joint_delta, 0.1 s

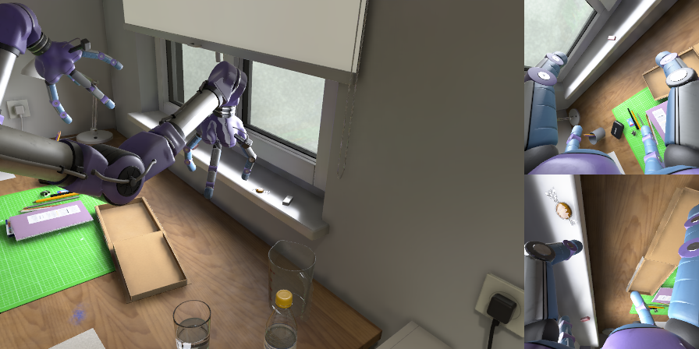R joints 52 0 60 61 -137 -62, 754 -215 53, 7 16 -98, -45 89 12, 133, tips 0 -81 179, 146 0 158, 0 72 179, -146 0 158. L joints 32 -11 116 46 -136 121, 678 190 234, 66 -10 -74, -28 -95 -12, 195, tips 0 110 179, 110 0 179, 0 -110 179, -110 0 179. Camera -98 -832 523, 80 44 -42, 50 -87 4

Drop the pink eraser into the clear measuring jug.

R507491488498539600483t500508500i500500500m500488500r500500500 L482511534505493508500
